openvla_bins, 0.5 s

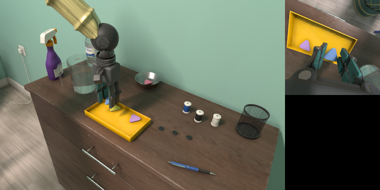R -127 13 751, -5 81 58, -86 -33 39, 42. Camera 520, 5 -82 -57

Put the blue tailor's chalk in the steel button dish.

172 88 181 134 135 126 87
